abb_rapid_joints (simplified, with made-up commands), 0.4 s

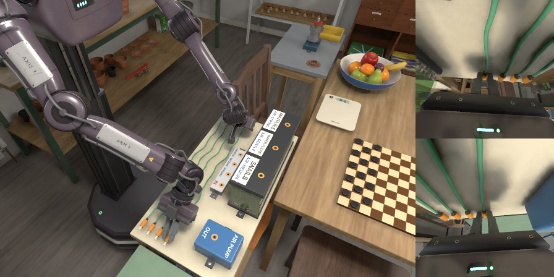R joints 36 11 -55 35 -21 -78 -32, 519 -288 18, -1 -64 -77, 100 -1 0, 12. L joints 36 8 -56 33 -16 -77 -37, 525 274 16, 1 64 -77, -100 1 0, 12. Torso joints 929. Base. Camera 807 -545 835, -34 60 -73, 87 49 -1
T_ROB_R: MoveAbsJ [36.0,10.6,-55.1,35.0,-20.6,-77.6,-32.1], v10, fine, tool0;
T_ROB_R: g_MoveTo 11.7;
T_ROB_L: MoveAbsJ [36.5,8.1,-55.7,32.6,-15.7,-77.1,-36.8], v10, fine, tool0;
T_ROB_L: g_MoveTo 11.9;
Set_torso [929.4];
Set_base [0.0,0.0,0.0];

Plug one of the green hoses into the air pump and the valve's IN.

T_ROB_R: MoveAbsJ [33.6,13.6,-48.7,42.3,-24.5,-79.4,-31.3], v80, fine, tool0;
T_ROB_R: g_MoveTo 0.0;
T_ROB_L: MoveAbsJ [32.3,13.0,-47.8,44.0,-20.1,-80.4,-35.4], v150, fine, tool0;
T_ROB_L: g_MoveTo 0.4;
